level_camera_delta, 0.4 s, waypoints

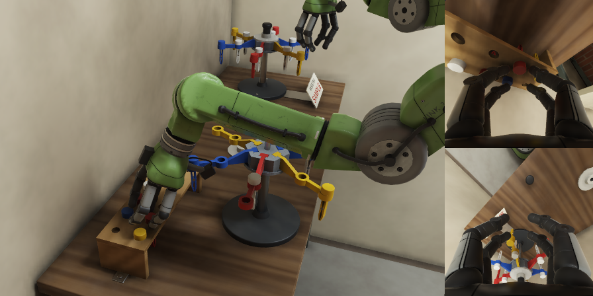R 275 413 1244, 0 100 0, -86 0 -51, 29, tips 18 -23 146, 18 23 146, -18 23 146, -18 -23 147. L -132 550 656, -41 91 -8, 20 0 -98, 30, tips 19 24 146, 18 -23 146, -18 -23 146, -18 23 147. Base. Camera 647, 2 52 85, 100 -3 0

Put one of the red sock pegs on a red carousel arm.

R500500500500499500499t500500500i500500500m500500500r500500500 L500502499500500500473t500490499i500512498m500511498r500487498 B500500500
